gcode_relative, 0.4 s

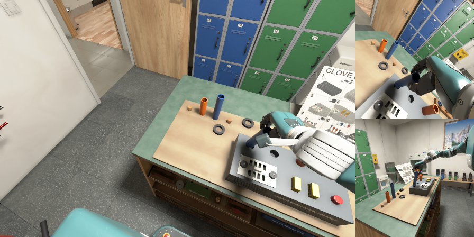R 498 -121 222, 25 6 -97, 93 25 26, 25, tips 16 26 124, 24 66 125, 6 66 125, -10 43 56, -22 42 51. Base. Camera 122 26 663, 56 25 -79, 40 -92 0

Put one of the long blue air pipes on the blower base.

G91 G1 X-2.1 Y-1.3 Z-4.8 A-0.3 B1.0 C0.0 S10.6
M100 (thumb) -1.4 -0.3 0.1
M100 (middle) 0.2 1.1 0.0
